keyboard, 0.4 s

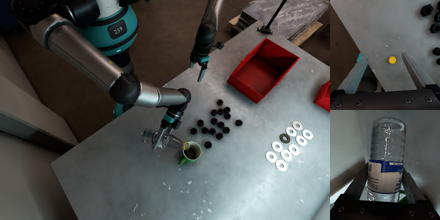R -15 703 167, -42 55 -72, 48 81 34, 63. L 160 653 512, 1 100 0, 37 0 -93, 80. Camera 786, 1 90 43, 100 -2 0

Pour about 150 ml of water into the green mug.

R> a5 r11 w2 i3 j8 x10
